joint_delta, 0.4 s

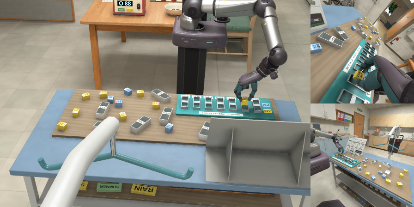R joints -81 85 -73 78 43 79 102, 473 260 88, 1 -1 -100, 3 -100 1, 21, tips 15 29 124, 24 65 125, 6 66 125, -10 42 56, -22 41 51. Torso joints 722. Base. Camera 1992 23 1037, -83 -10 -55, -11 99 0

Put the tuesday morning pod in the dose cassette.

R506509511482506503517485t501513496i499494499m500494498r500500500l501499501 B500500500
